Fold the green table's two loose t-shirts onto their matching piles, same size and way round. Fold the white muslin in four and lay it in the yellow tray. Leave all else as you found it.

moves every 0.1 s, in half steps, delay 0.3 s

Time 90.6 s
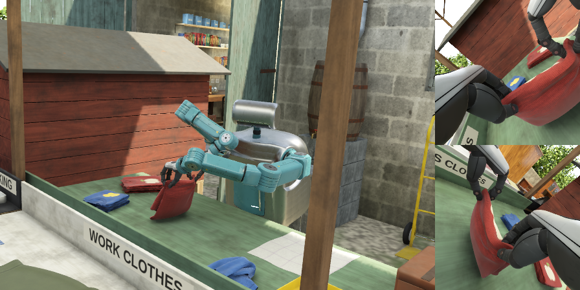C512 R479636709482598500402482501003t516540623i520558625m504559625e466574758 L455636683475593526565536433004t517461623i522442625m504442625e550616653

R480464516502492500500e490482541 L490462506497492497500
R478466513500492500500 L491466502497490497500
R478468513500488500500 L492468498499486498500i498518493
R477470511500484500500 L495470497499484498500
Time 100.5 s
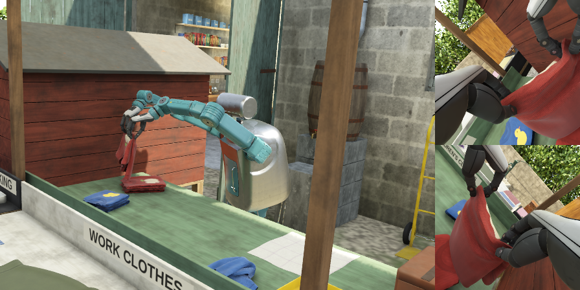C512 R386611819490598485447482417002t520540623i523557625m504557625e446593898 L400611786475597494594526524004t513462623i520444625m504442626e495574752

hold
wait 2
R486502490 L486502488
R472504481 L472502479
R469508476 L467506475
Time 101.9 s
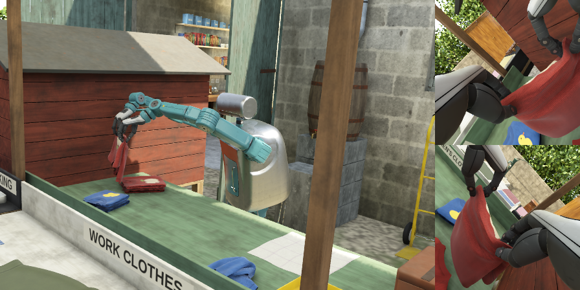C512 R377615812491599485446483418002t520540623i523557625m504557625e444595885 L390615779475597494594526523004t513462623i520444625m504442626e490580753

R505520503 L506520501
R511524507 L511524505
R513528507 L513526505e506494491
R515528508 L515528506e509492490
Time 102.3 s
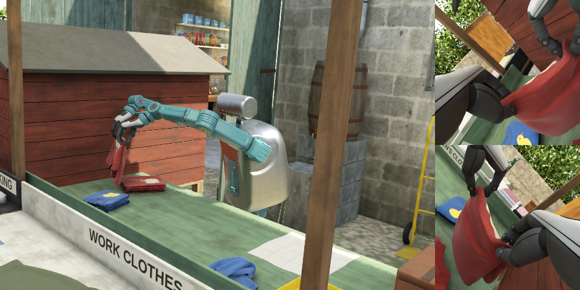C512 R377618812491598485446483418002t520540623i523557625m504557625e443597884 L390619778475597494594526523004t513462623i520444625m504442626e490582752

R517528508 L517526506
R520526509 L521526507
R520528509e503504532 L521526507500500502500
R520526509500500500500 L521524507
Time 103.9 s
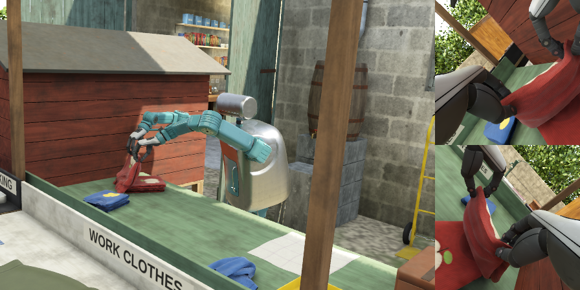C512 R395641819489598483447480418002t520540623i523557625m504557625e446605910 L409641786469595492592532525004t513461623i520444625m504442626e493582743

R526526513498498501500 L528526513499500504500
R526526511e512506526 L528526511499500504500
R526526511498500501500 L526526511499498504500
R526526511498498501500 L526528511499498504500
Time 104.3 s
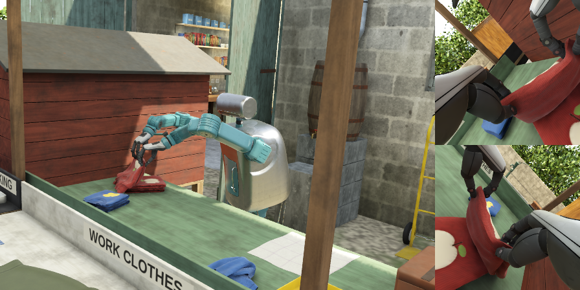C512 R401646822488598482448478418002t520540623i523557625m504557625e448608916 L414646788467594491591534525004t513461623i520444625m504442626e492585741

R526530513498498501500 L526530511499498504500e488524497
R526526513498498501500 L526526511499500504500e489532495
R526526511498498501500 L526526511499500504500e490526500
R524526510 L524524510499498504500e490518506
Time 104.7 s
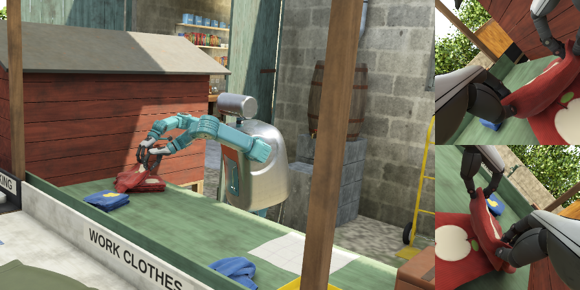C512 R407652824487597479449476418002t520540623i523557625m504557625e451610921 L420652791464593490589537526004t513461623i520444625m504442626e491587742

R524524510496500501500 L524524510497498503500
R522524510 L523524508497500503500
R520520509498498501500 L521522507499500504500e491524502
R520520509498498501500 L521520507499498504500e489534501
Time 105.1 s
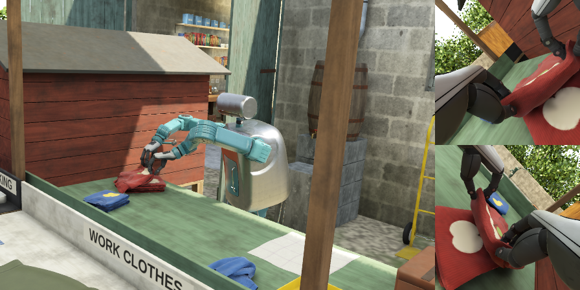C512 R412658826486596478450473418002t520540623i523557625m504557625e453613925 L426658793462592489588540526004t513461623i520444625m504442626e489592741

R518520509498498501500 L520520509e491528504
R518520509498498501500 L518520509500498502500e492520508
R518518509498498501500 L517518506499498504500e492518508
R517518506498498501500 L517520506e492518506
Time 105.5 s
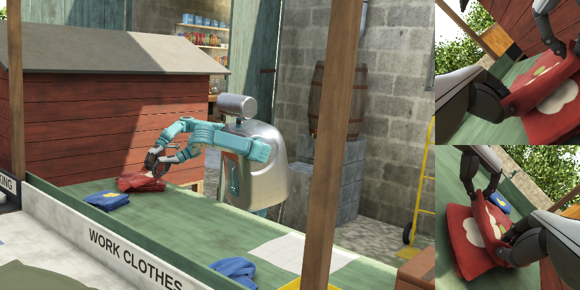C512 R417662828485596475451471418002t520540623i523557625m504557625e455616929 L430662795459590488586543527004t513461623i520444625m504442626e487597742

R515514506498500501500 L515516506499500504500e493512511
R511510505498500501500 L511508505
L506504501
hold
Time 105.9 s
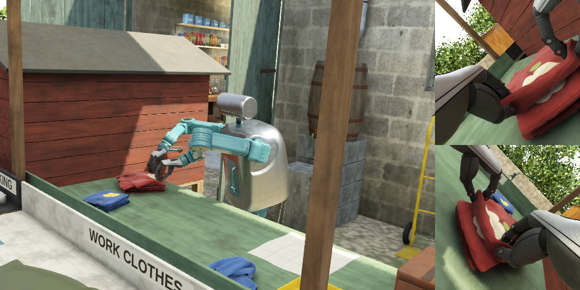C512 R420666829484595473452468418002t520540623i523557625m504557625e458619932 L434666796457589487585545527004t513461623i520444625m504442626e485602744

hold
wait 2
R504502501 L502504500
R505504503 L506504501
R507506506 L510506502
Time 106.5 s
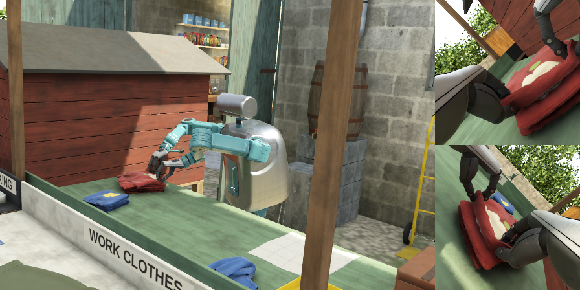C512 R421667830483595472452467418002t520540623i523557625m504557625e458620933 L435667796456589487585546527004t513461623i520443625m504442626e484602745

R507506504 L510506502
R507506504 L510506502
R507508504 L508506502
R505506503 L506506501
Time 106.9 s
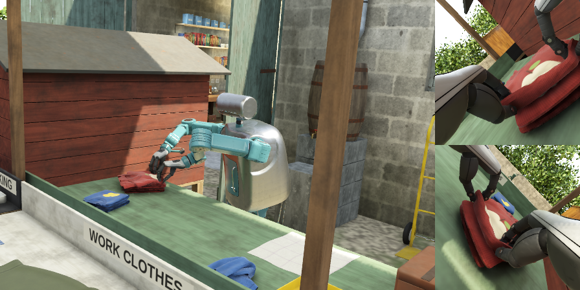C512 R422667830483594472452467419002t520540623i523558625m504557625e459620934 L436667797456589487585546527004t513461623i520443625m504442626e484603745

hold
hold
hold
hold
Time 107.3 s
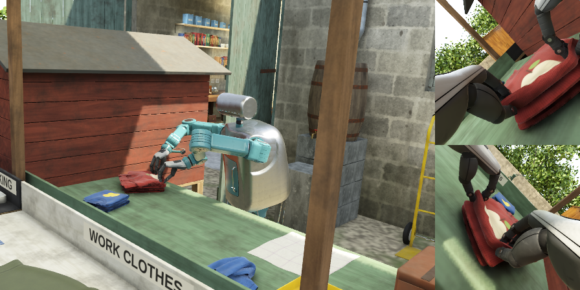C512 R423668831483594472452467419002t520540623i523558625m504557625e460621934 L437668797456589486584546527004t513462624i520443625m504442626e484603745

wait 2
R498504500 L498502500501500496500
R496504499502498499500t498518493i497486494m500494497 L494502499501500494500t504480492i500513494m500508496
R494504499503498497500t496505498i497495498m500499499 L494502499501500494500t503493498i501504498m500503498
R494502499503500497500t495495501i498501500m500503501 L494500499501500494500t502503501i501498500m500499500
R494502499t495490501i499505500m500507501 L492500498502500492500t502508501i501494500m500495500
R494500499502500499500t496492501i500503500m500504501 L492498498501500494500t501505500i500497500m500498500
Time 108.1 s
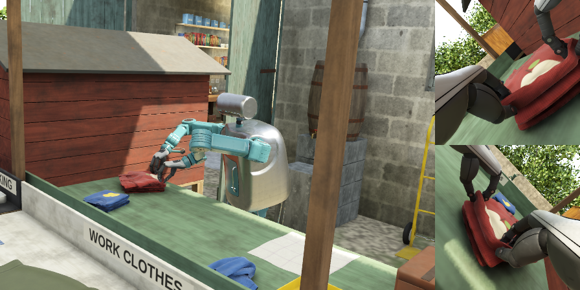C512 R423668831484595472453468418002t520540623i523558625m504556625e459620934 L437668797458590487585544527004t513462624i520443625m504442626e484603745

R495498497t497489501i500508500m501509500 L494498499501500494500t501510500i500492500m500493500
R497498497502500500500t498494500i500504500m501505500 L496498499503500495500t501507500i500497500m500496500
R498496500502500500500t499491500i500509500m501510500 L498496500503500495500t501512500i500493500m501491499
R498496500502500499500t500495500i500502500m500502500 L498496500501500494500t500508500i500498500m500497500
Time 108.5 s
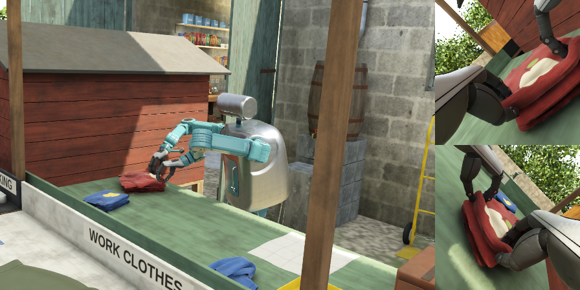C512 R422668830485595474452470418015t515531624i521562625m504562625e458620933 L436668797462592488587540528014t515467624i521439625m504438625e485602744

R498496500502500499500t501494500i500505500m499505500 L498496500501500496500t500511499i500494500m500494500
R500496498502500499500t501499500i500502500m499501500 L498496500501500496500t500505500m500497500
R502496500502500499500t501497500i500505500m500504500 L502496500501500496500t500502500i500494500m500496500
R504496501502500499500t500499500i500502500m500502500 L504496501501500496500i500495500m500496500
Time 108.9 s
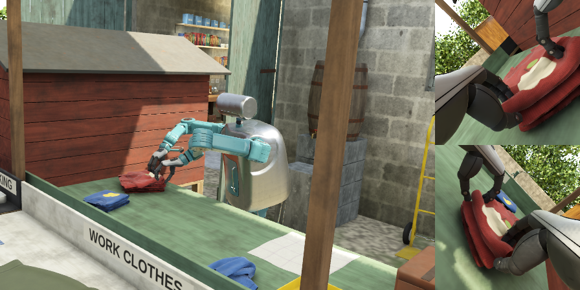C512 R422667830486596475452472417031t514523624i521569625m505570625e458619932 L435667797466593489589536528031t516478624i521432625m504431625e485602743

R505496503502500499500t500496500i500504500m500504500 L506494501
R505494503502500499500t500498500i500502500m500502500 L508494502500500498500t500501500i500497500m500496500e502490499
R505492503502500499500t500496500i500504500m500504500 L508492502501500496500t500502500i500498500e504486499
R505490503504500499500t500498500i500502500m500502500 L506492499501500496500i500498500
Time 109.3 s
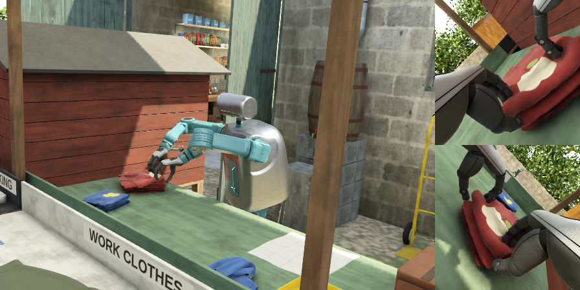C512 R423666830487596477451474417037t515521624i521573625m504573625e457618932 L436666797469594490590533528041t516482624i521426625m504426625e486601742

R503488503505502497500t500497500i500502500m500502500 L505488497503500495500m500499500
R501484502507502496500m500501500 L503484497504500491500t500501500m500499500
R500476502507502496500i500501500m500501500 L501474496503500486500
R499470504507504496500i500501500m500501500 L499468494503500486500t500501500i500499500m500499500
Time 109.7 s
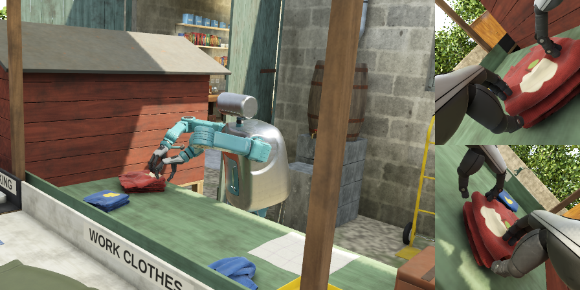C512 R424664831488597480451476416044t515517624i521577625m504577626e458616932 L438664797471595491591531529045t516483624i521423625m504423625e487599742

R497466503507504496500 L499466496505500489500
R493464502510504494500 L497464495505500489500
R489460501512508493500 L494462492504502484500
R487458501513510491500e487464476 L490460491505504481500
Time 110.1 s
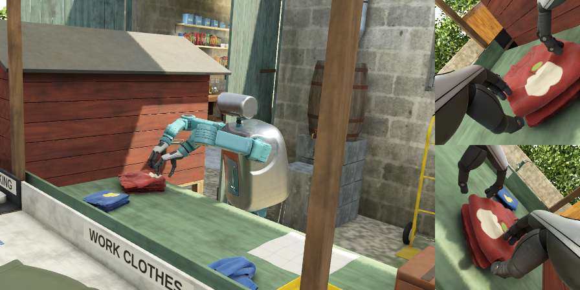C512 R424659832491598485448482416047t515516624i521578625m504578626e457613931 L438659796480598493593522529047t515484624i521422625m504422625e489596739

R484456500515512489500 L486456488505504481500e515476487
R478454499515512487500 L483452485507504481500
R474448496515512489500 L480446483507504481500
R470446495515514489500 L478446480507506481500
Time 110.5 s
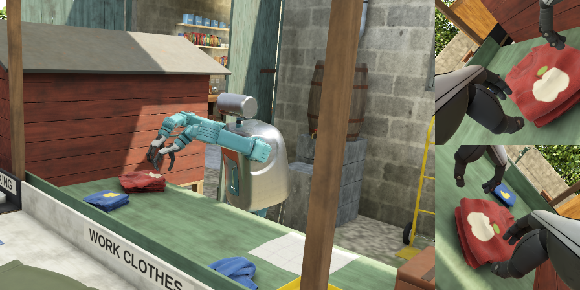C512 R422650833496600494443493418047t515516624i521578625m504578626e455607927 L437651795492600497596509528047t515484624i521422625m504422625e492592735

R466442496515514489500 L475444477505506481500
R468444496513512491500 L475444477505504481500
R480464497508506494500 L485464486503502488500
hold
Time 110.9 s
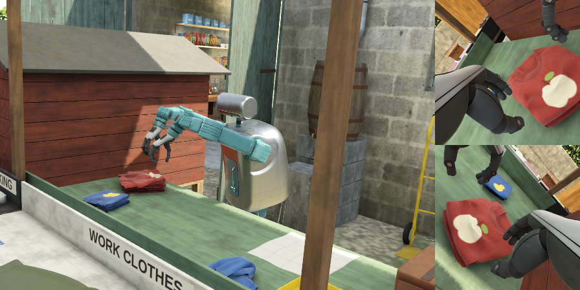C512 R416639833506600505435508425047t515516624i521578625m504578626e451600919 L433639791506600502597494525047t515484624i521422625m504422625e494589734

L498500500500500500500
R500500500
R500500500
hold
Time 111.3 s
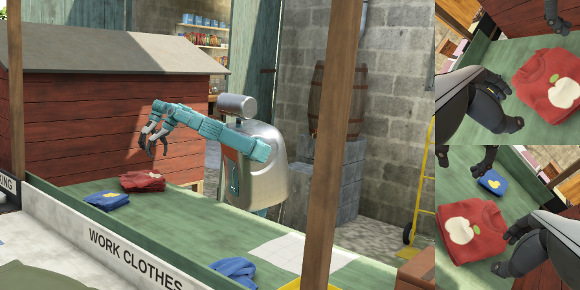C512 R413633832510599510433514428047t515516624i521578625m504578626e449595912 L431633788514599503596486523047t515484624i521422625m504422625e494587735

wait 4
R483514502493496504500 L490512491501512511500
R467526502485490511500 L478524480503524521500
R460530503481486512500 L473532475506528524500e521532449
R465530502481486512500 L475530475506528524500
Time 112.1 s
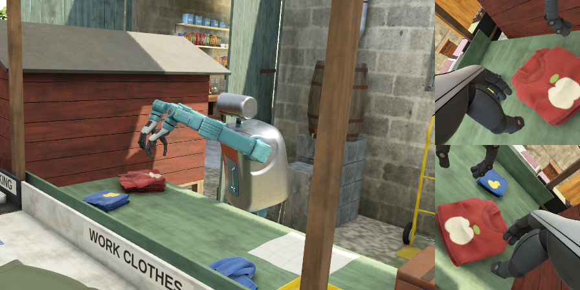C512 R413633832510599510432514428047t515516624i521578625m504578626e450595912 L430633788513599504596486523047t515484624i521422625m504422625e494588735

R467530502481486512500 L477530478506528526500
R468530503481486512500 L478530480506528526500
R469530501481486512500 L478530480506528526500
R473530502481486512500 L480530481506528526500
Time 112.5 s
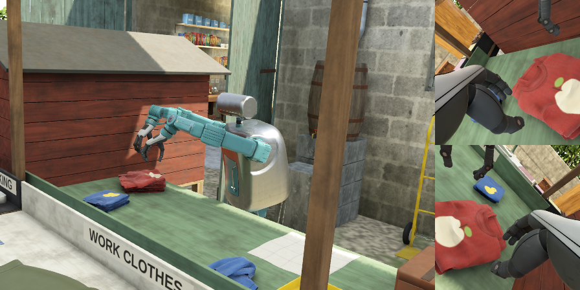C512 R405638832502600498439499421047t515516624i521578625m504578626e450602917 L425638784498600506600502504047t516484624i521422625m504422625e498594725

R475530500481486510500 L482530481504528524500
R477530502481486510500 L483530484504528524500
R479530501481486512500 L485530486506528526500i500501500m500501500
R481528502481486512500 L486532488506528526500
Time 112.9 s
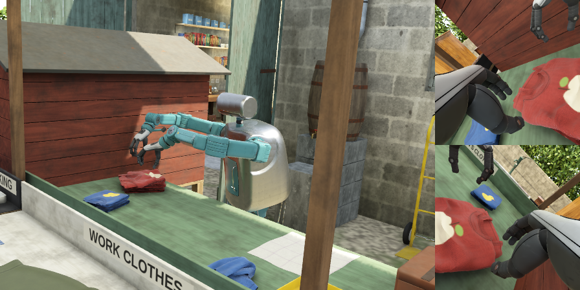C512 R398645832494598483448482416047t515516624i521578625m504578626e451610921 L419645780480597513596522483047t516484624i521422625m504422625e503604716

R485530501481486512500 L490532491506530524500
R487530501481486512500t500501500i500499500m500499500 L491530494504530524500e511510490
R491526502483488510500e505532503 L495526497505526522500t500499500e503490497
R494520501488490507500 L496520501506520518500e491454510
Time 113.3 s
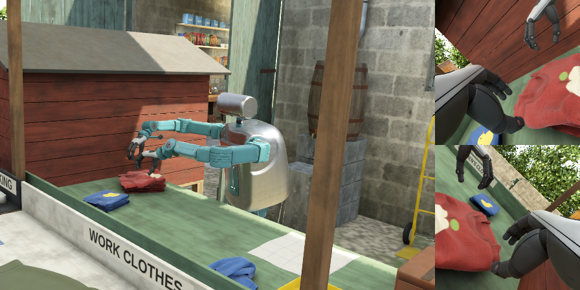C512 R393651832489594468460467415047t515516624i521578625m504578626e452618924 L415651777466591522585540465047t515484624i521423625m504422625e508613711

R496518499488492507500 L496516499504516516500e479422528
R499526498 L497522497501510511500e479446526
R497530497 L496528499e486492513
R499532496 L498536501e491526502
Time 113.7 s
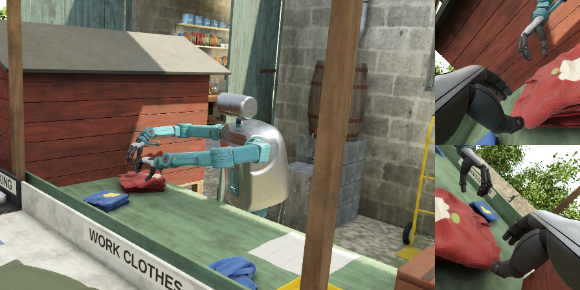C512 R391656832485589456470454417046t515517624i521577625m504577626e453626925 L414657777457584533569554452046t516484624i521423625m504423625e508611710

R501534496 L497536503
R500532498 L497534503
R499528498 L497530503
R499520496 L498524501
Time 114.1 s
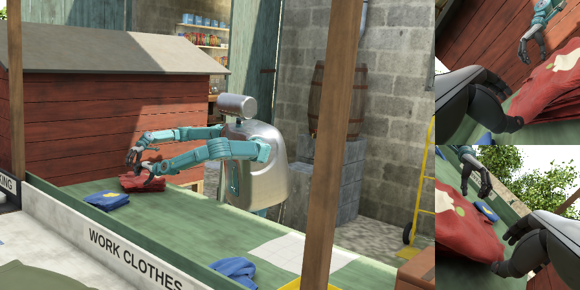C512 R391662831484587453473450418045t515517624i521577625m504577626e453631924 L413662777455582536564558449046t516483624i521423625m504423625e505606714

R501514496 L498514501
L500508502
hold
hold
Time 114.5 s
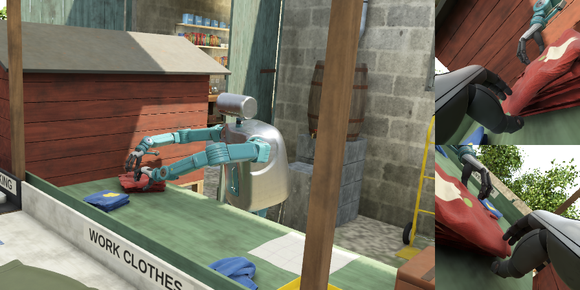C512 R390668830484587453472450418045t515517624i521577625m504577626e453634923 L412669778455582536564557449046t516483624i521423625m504423625e503612714

Rt500502500i500498500m500498500 Lt500499500i500502500m500502500
R500500498t501504500i500497500 L500500500t500497500m500501500
Rt500501500i500499500 Lt500499500i500501500m500501500
Lt500497500i500502500m500501500
Rt500501500i500498500m500498500 Lt500492499i500505499m500503499
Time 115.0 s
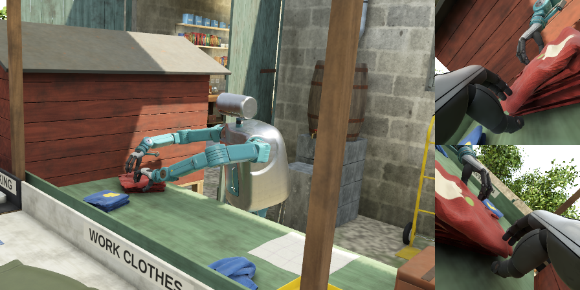C512 R391669830484587453473450418044t515517624i521576625m504576626e453634922 L412670778455582536564558449044t516483624i521424625m504424625e503613714

Rt500503500i500497500 L498500501t499498500i500502500m500503500
R500500498t500501500i500498500m500498500 Lt500496500i500503500
Rt500502500i500498500 L498500501t500502501i500500501m500500501
R499500496t500508499i500494499m500496499 Lt500499500i500501500
R499500498t500501500i500499500m500499500 L500500502t500491498i500506499m500504499
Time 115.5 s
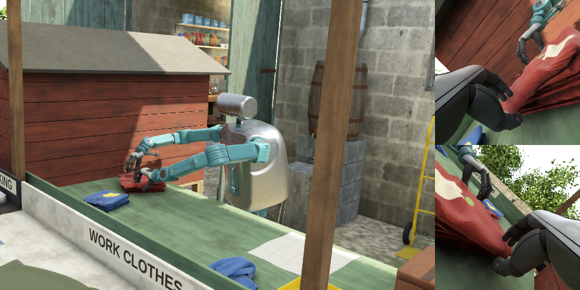C512 R391669830484587453473450418039t515520624i521573625m504574625e453634922 L412670778455582536564557449035t516477624i521428625m504426624e503613714

Rt500506499i500496499m500497499 Lt500499500i500501500m500501500
Rt500498500i500502500m500500501 Lt500495500i500504500m500502500
Rt500501500i500499500m500498500 Lt500503501i500500501
Rt500502500i500499500 Lt500500501i500501500
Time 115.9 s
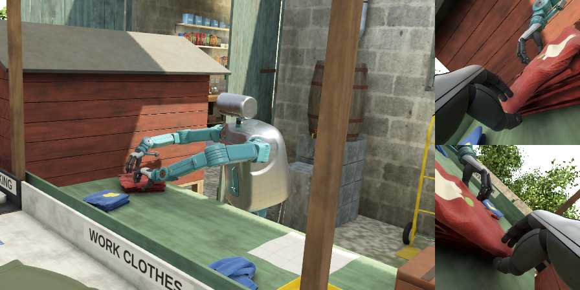C512 R390669829484587453473450418031t515524624i521569625m504571625e453634922 L412670778455582536564558449032t515476624i521430625m504427625e503613715

R500500498t501508499i500495499m500498499 L498500501t500494499i500505499m500503499
Rt501512498i500492499m500497499 Lt501490498i499507498m500504499
Rt500508498i500494499 L500500500t500494498i500504499
Rt500505499m500497500 Li500502500
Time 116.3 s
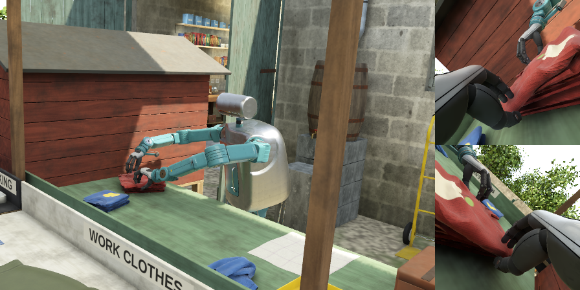C512 R390669829484587453473450418028t515526624i521569625m504569625e453634922 L412670778455582536564558450029t515474624i521432625m504429625e503613715

Ri500498500m500497500 L500500500m500501500
Lt500499500i500502500m500501500
R500500498t500505499i499496499m500497499 L498500501t501493499i500505499m500503500
Rt500506499i499495499m500497500 Lt501487496i499509497m500505499
R500500498t501508497i500494498m500496499 L500498502t502484494i499511496m500507498
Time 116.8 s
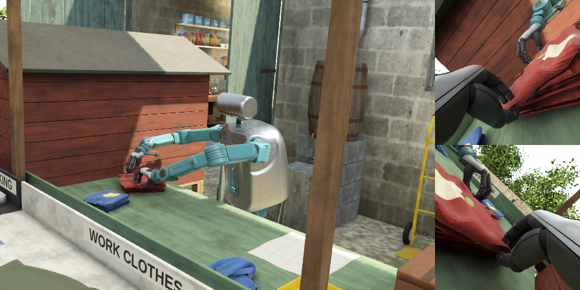C512 R391669829484587453473450418013t516535622i521562624m504566624e453634922 L411670778455582536564558449017t516467622i521437624m504433624e502613715

R499500498t501508497i500494498m500496499 L500500502t501486494i499511496m500507498
Rt501510497i500492498m500495499 Lt501488496
R500500498t501508497i500493498 L498500501
Rt501511496i499491497m500497499 Lt502486495i500512496m500503499
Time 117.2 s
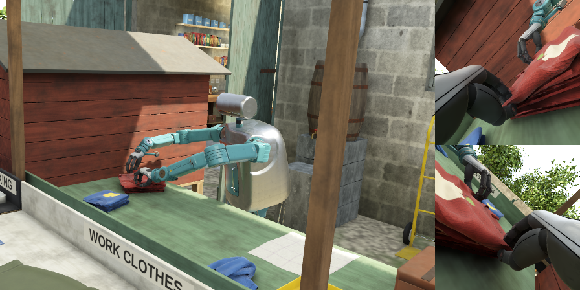C512 R391669829484587453473450418005t516540621i521558623m504562624e453634922 L411669779455582536564558449004t516459620i520442623m504438623e502613715

Rt501513495i499490497m500496499 Lt502486494m500504499
Rt501515494i499488496m500495498 Lt502485494i500514495m500505499
Rt502517493i500487495m500495498 Lt501484493
Rt502518492i500486494m500494498 Li499515495m500505499
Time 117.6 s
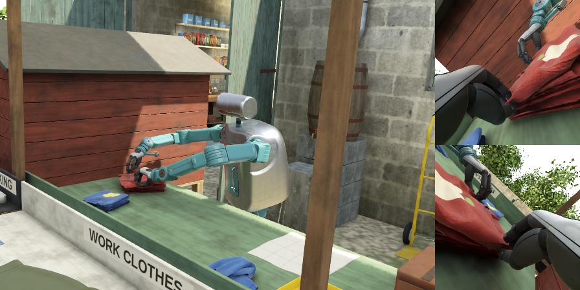C512 R391669828484587453473450418001t516542621i521557624m504559623e453634921 L411669779455582536564558449001t516457621i520442624m504441623e502613715

Lt501483492
Ri499485494 Li499516494m501505498
Rt501519492m501494498 Lt502482492m501505498
Lt502481492i500516493
Lm500505498
Rt501520491i498484494m500493497
Lm500506498
Li501517493
Ri499484493
R499502498t502521491m501493497 Lt502481491
Lt501480491
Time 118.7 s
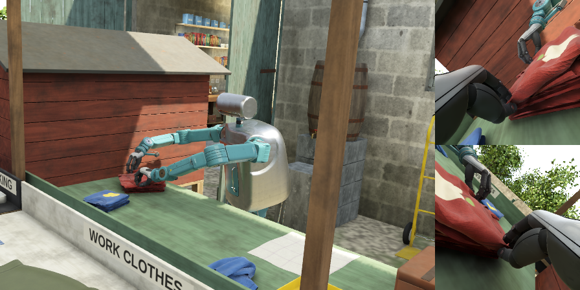C512 R391669828484587453472450418000t517541622i521557625m504556624e453634921 L411669779455582536564558449000t516458622i519442625m504443624e502613715

R500500500i499483493 Lm500506497
L500500502i497517493
hold
Rt501522490m500492497 Li498518493
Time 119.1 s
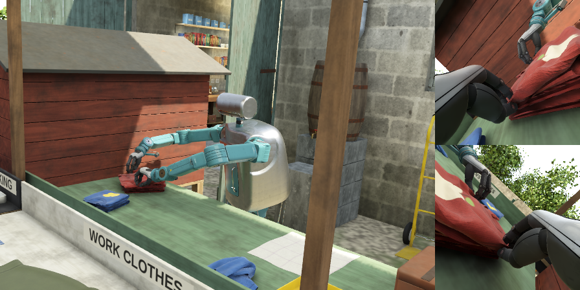C512 R391669828484587453472450418000t517542623i521557625m504556624e452634921 L411669779455582536564558450000t518458622i523442625m504444624e502613715

hold
hold
hold
Ri498482493 Lm501506497
R502494500 L500494500
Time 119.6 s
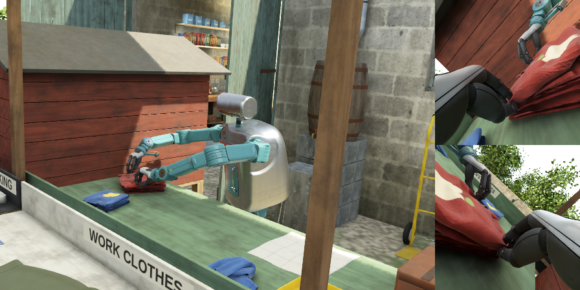C512 R391669828484587453472450418000t517541623i522557625m504556625e453634921 L411669779455582536564558450000t517458622i522443625m504444624e502613715

R504484501 L502484500
R504476501502500500500t502523489i500482492m501493496 L506474501499498498500
R506472501 L505468503
R508468502502500499500 L505468503499498498500e510488492
R510468502 L507464506e504466501
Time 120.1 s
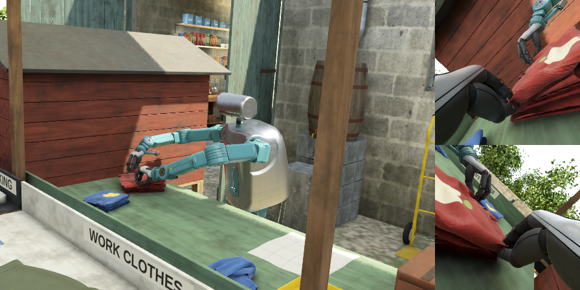C512 R391667828484587453473450418000t516541623i520556625m504555624e453633922 L411667779455582535565557449000t517458622i522443625m505444624e502612715

R509466504502498499500m500494498 L509464504499498498500e502442509
R509464504t501523490 L509462504e503434513
R511462505502500499500 L511462507499496498500e502436517
R514460503502502499500 L515460508499494498500e505430520
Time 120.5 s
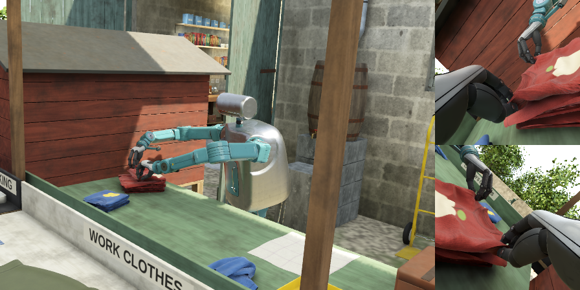C512 R393660829485588454472452417000t517542623i523555625m505554623e453629923 L412660780456583534566556450000t517458622i522443625m505444624e504609714

R517458506502504500500m500494497 L517458508497494497500
R520454509502504500500t501523489i496482492 L518454509497492497500
R520454509502504499500e507466514 L520452509499492496500
R519452507502504499500i498481492 L518452509499494496500
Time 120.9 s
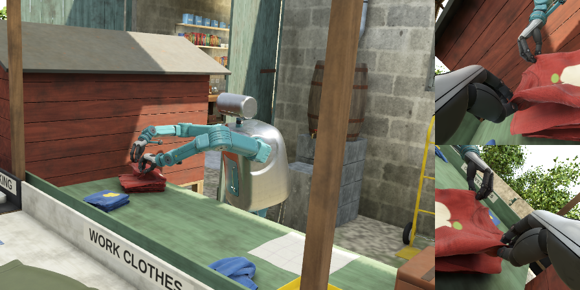C512 R395652830485589456471454416000t517542623i523556625m504553624e453624925 L415651781456584531569554452000t517458622i522443625m505444624e505594717

R517452504502502499500 L515452506497494497500
R511452505502502499500 L511452505497492497500
R507452504502504500500 L509452506499492498500
R504454501500504500500 L503454503500494498500
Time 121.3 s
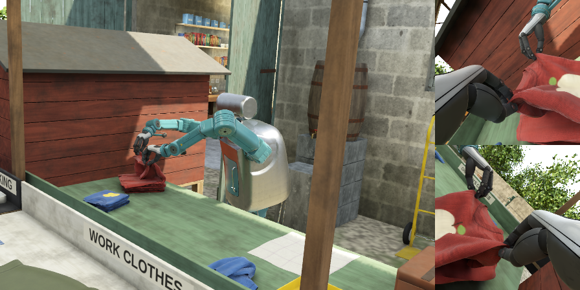C512 R400641831484589458469455416000t514542623i516557625m503552623e455618929 L419641783457586528573551454000t517458622i522443625m505444624e509578724

R500454500498504500500 L502454500500494500500
R498454500498504501500 L500454500500494500500
R500454500498506501500 L500454502500494500500
R500454500498506501500e504476501 L500454500500492500500
